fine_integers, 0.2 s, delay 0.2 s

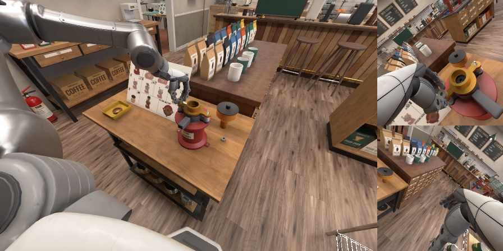R 406 -388 444, 0 0 -100, 100 0 0, 104, tips 9 -10 133, 25 112 135, 7 113 135, -11 113 131. L 550 271 214, 1 0 -100, -94 35 -1, 21, tips 15 -32 134, 26 -69 135, 7 -68 136, -11 -47 60. Base. Head 25 45. Camera 127 34 546, 64 29 -71, 42 -91 0
40629,-38786,44403,-22186,-22204,18,10370,876,-996,13308,2490,11223,13492,653,11267,13535,-1139,11307,13135,55014,27106,21424,-17837,25806,-48,2069,1547,-3190,13429,2583,-6941,13540,682,-6816,13571,-1071,-4687,6010,0,0,0,4326,7912

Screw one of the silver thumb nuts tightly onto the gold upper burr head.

40611,-38775,44413,-22177,-22197,-4,10370,877,-993,13309,2491,11221,13493,655,11266,13535,-1140,11305,13136,54887,27106,21975,-24158,20207,53,3021,1452,-2803,13406,2587,-7476,13543,683,-7383,13585,-1071,-4488,6510,15,7,-3,4331,7912
